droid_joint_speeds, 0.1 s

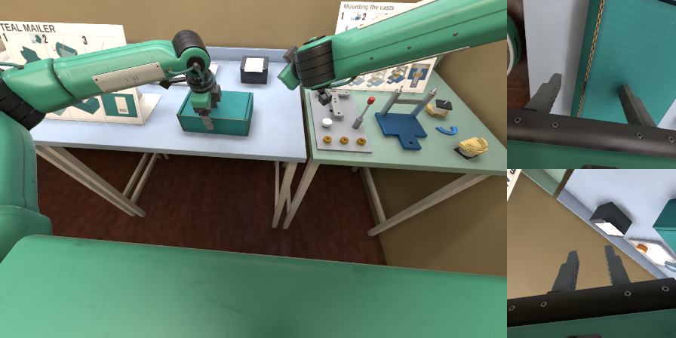R joints 126 23 -126 113 -139 56 61, 687 -58 207, 88 13 -45, -42 63 -65, 36. L joints 92 42 -89 105 -98 87 -27, 608 184 77, 19 0 -98, 98 0 19, 80. Torso joints 557. Base. Camera 127 7 477, 57 5 -82, 8 -100 0

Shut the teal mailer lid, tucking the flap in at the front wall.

[-0.01, 0.00, 0.00, -0.01, 0.00, -0.01, 0.00, 0.67, 0.02, 0.01, 0.02, 0.01, 0.00, 0.01, 0.00, 0.27, 0.000, 0.000, 0.000, 0.00]
